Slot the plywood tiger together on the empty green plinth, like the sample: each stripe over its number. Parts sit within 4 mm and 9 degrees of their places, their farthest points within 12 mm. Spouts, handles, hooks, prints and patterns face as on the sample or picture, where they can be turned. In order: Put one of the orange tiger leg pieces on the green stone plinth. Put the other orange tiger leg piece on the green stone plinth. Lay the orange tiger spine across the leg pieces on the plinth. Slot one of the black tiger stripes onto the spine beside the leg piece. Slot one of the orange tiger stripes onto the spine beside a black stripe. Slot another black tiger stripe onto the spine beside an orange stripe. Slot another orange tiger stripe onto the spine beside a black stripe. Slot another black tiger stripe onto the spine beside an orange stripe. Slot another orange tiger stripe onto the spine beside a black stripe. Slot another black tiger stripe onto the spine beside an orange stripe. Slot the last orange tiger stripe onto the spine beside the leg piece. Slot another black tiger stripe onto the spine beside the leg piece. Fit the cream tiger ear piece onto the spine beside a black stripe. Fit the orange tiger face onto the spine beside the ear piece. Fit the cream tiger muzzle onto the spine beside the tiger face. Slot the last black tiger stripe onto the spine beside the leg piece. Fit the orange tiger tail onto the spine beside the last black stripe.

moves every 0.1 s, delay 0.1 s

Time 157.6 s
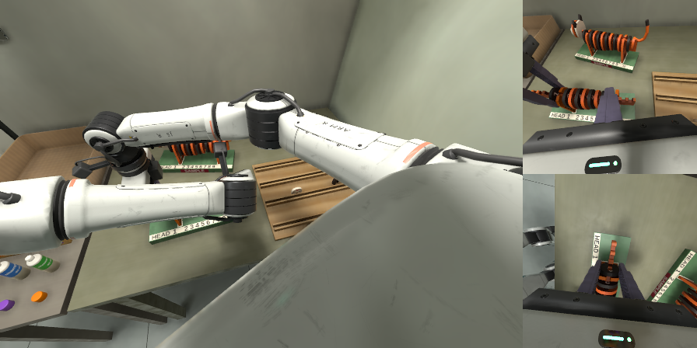C549 R430626324500600501470499595041e505551324 L467614338465570563588500548000e430536263 E462549

R500505501
hold
hold
R500503501500500499510
R500501501
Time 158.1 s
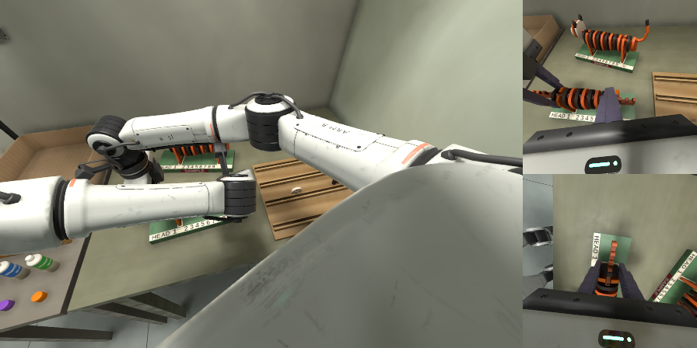C549 R430626324500600501470499596041e504551323 L467614338465570563588500548000e430536263 E462549

R500500501500500500500
hold
hold
hold
hold
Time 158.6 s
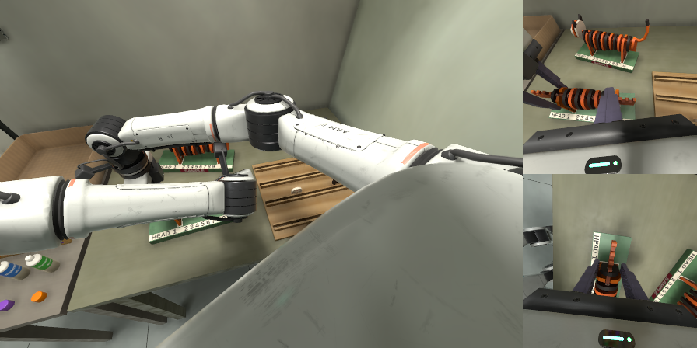C549 R430626324500600501470499595051e505551323 L467614338465570563588500548000e430536263 E462549

hold
R500494500
R500486500500500500517
R500475501
R501466501
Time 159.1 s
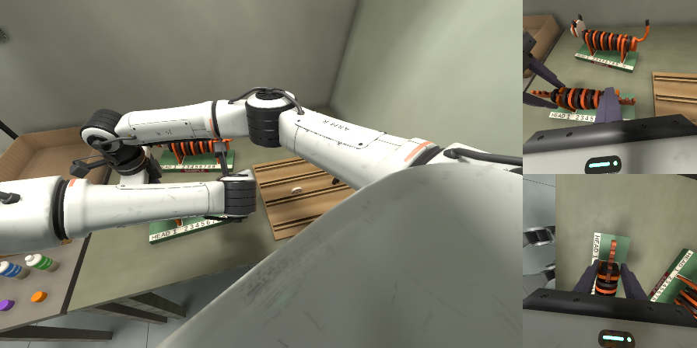C549 R430621324500600501470499595054e505550324 L467614338465570563588500548000e430536263 E462549

R505459505500501500500
R511458510499503500500
R521465518499506500500
R530475525500508499500
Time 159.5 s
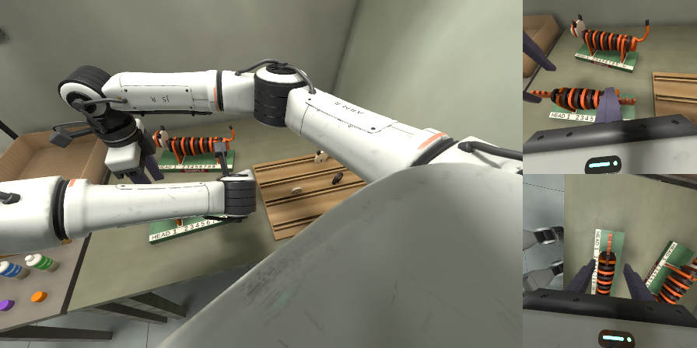C549 R436602329500600501475499597068e511540329 L467614338465570563588500548000e430536263 E462549

R536487531500512499500
R539496532499515499500
R541502532499516500500
R542506532500516500500
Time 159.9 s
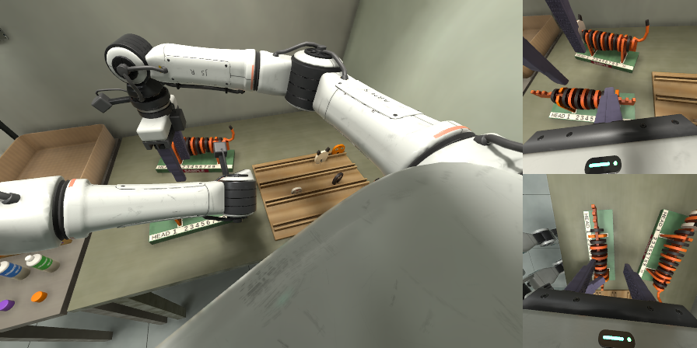C549 R450598340500600501493499600068e522538335 L467614338465570563588500548000e430536263 E462549

R544508529500517499500
R545508526499518499500
R546508524499517500500
R547508522500517500500
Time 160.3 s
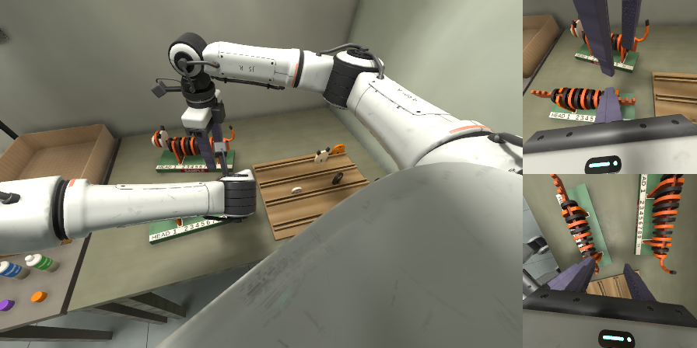C549 R470601353500600500520500598068e541540340 L467614338465570563588500548000e430536263 E462549

R547509521500517499500
R547508521500517499500
R547508521500517500500
R548508520500517500500
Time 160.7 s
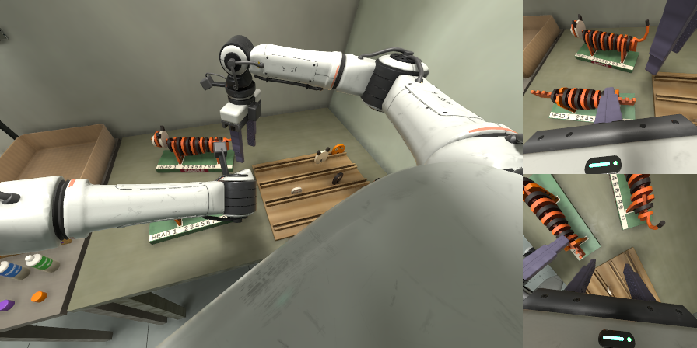C549 R494605363500600501548500588068e565542339 L467614338465570563588500548000e430536263 E462549

R548508520499517500500e537497491
R548508520499517500500
R548508520500517499500
R548508519500517499500
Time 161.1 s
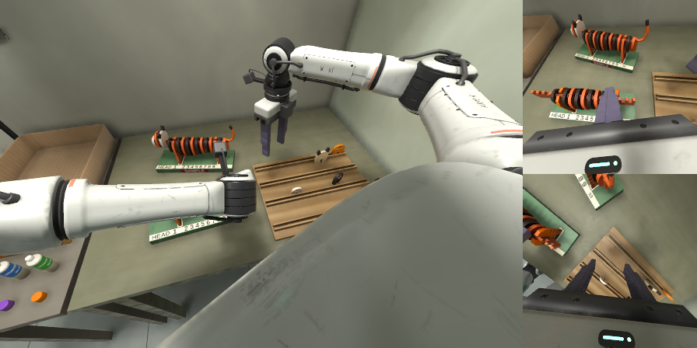C549 R516609372500600500569500572068e581541334 L467614338465570563588500548000e430536263 E462549

R548507519500517500500
R548508519500517500500
R548509519500516500500
R547509519500514500500
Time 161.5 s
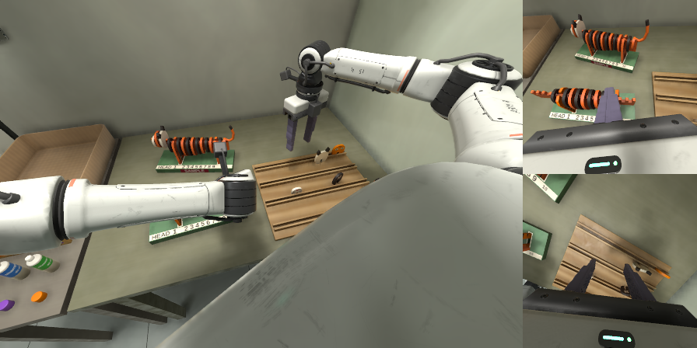C549 R537612380499600500585501552068e592541328 L467614338465570563588500548000e430536263 E462549

R547511518500511499500
R544513517500508499500
R534516514500505499500
R524517510501502500500
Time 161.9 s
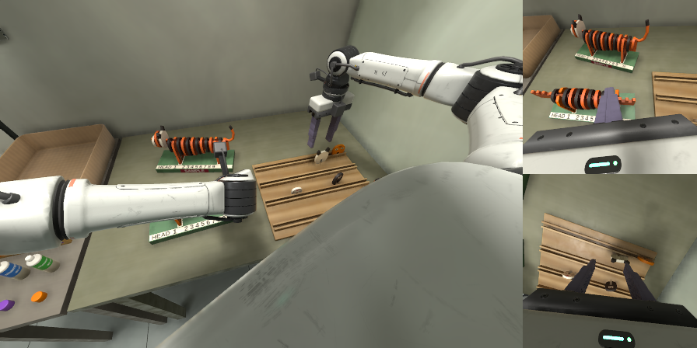C549 R556617387500600499592500540068e597541325 L467614338465570563588500548000e430536263 E462549

R513516506
R506512503
R501507501
hold
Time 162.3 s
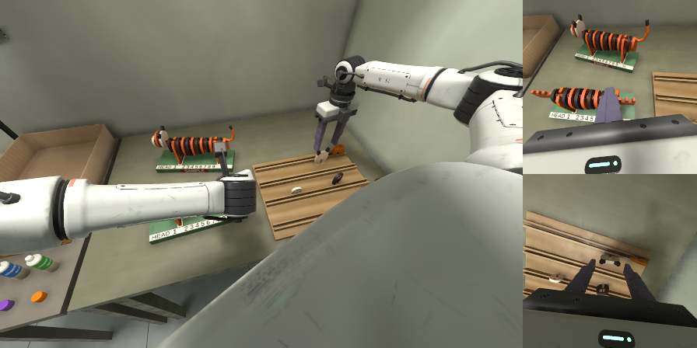C549 R560623388500600500592500540068e598542325 L467614338465570563588500548000e430536263 E462549

hold
hold
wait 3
R500507501
R500514501
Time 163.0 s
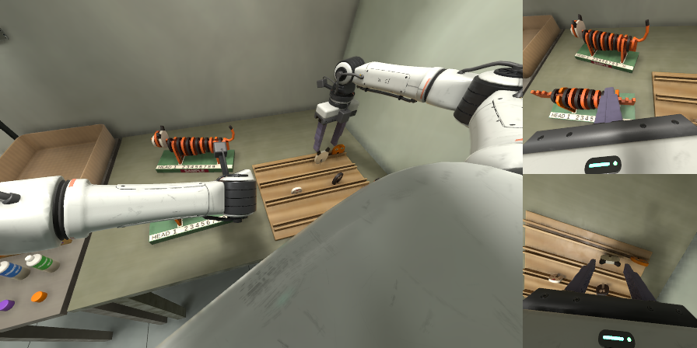C549 R560624388500600500592500540068e597542325 L467614338465570563588500548000e430536263 E462549

R500521500
R500525500
R500525500
R500521501
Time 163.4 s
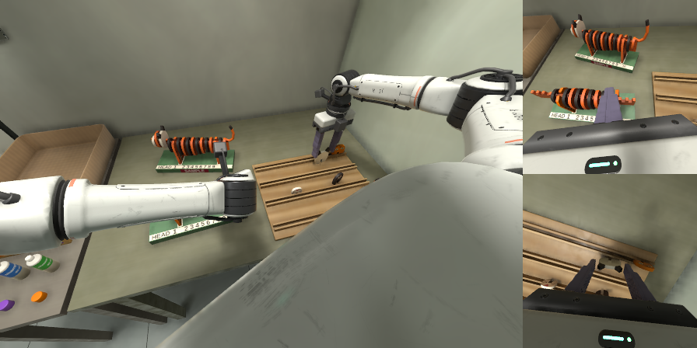C549 R560634388500600500592500540068e596545326 L467614338465570563588500548000e430536263 E462549

R499516501
R500511501
R500506500
hold
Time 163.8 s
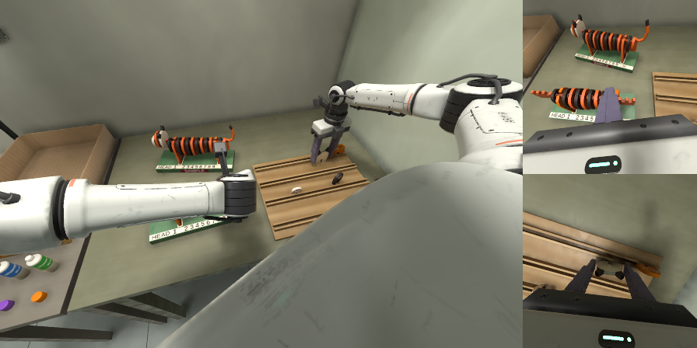C549 R560639388500600500592500540068e594547326 L467614338465570563588500548000e430536263 E462549

hold
R500500501500500500460
R500500501500500500460
R500500500500500500460
hold
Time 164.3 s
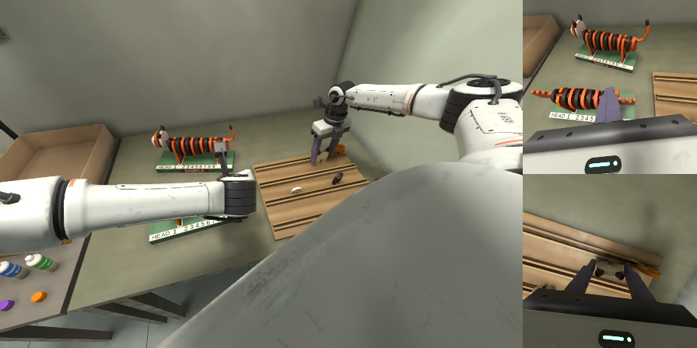C549 R560639388500600500592500540062e594547326 L467614338465570563588500548000e430536263 E462549

R500501501500500500490
R500501501500500500490
R500501500499500500490
hold
hold
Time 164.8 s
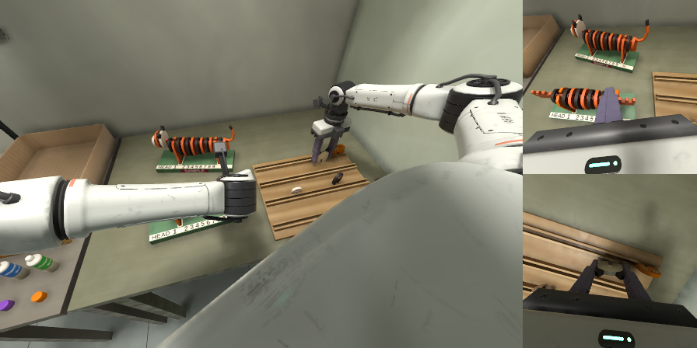C549 R560639388500600500592500540057e594547326 L467614338465570563588500548000e430536263 E462549

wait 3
R500494500
R499486500
R495477499
R489472497500499500500
